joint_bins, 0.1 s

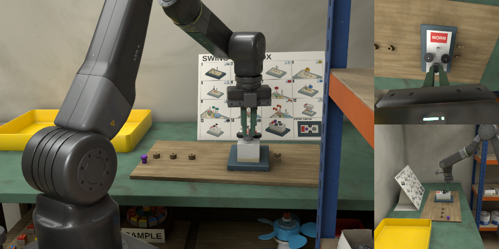R joints -5 42 77 0 60 -33, 607 -17 109, 0 0 -100, 62 -79 0, 11. Torso joints 440. Base. Camera -322 -582 467, 73 61 -30, 63 -77 -4

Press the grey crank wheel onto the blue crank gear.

128 128 128 128 128 128 25 128 128 128 128
